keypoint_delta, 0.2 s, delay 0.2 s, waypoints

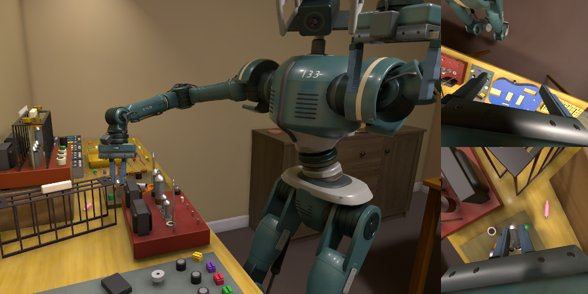R -324 367 956, 3 97 -24, -99 0 -13, 20. L 273 28 519, 0 100 0, 56 0 -83, 110. Base. Camera 437, 1 25 97, 100 -2 0

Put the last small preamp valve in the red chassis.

R529486583486500500525500502 L500500500 B500500500
